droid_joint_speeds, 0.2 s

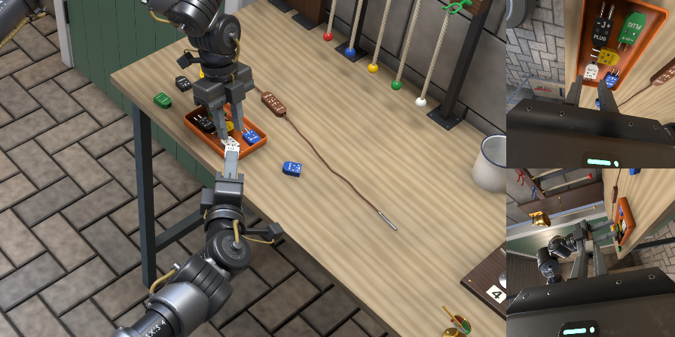R joints 71 -20 -79 43 -12 27 -28, 570 361 118, 1 100 0, 0 0 -100, 12. L joints -50 125 32 86 -51 28 76, 562 505 54, 20 -20 -96, 71 70 0, 29. Torso joints 574. Camera 580 -579 1163, 2 66 -75, 100 5 7

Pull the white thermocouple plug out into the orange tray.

[0.00, -0.02, 0.00, -0.04, 0.00, 0.02, 0.00, 1.00, 0.16, 0.18, -0.06, -0.07, -0.08, 0.33, -0.41, 0.74, -0.001]
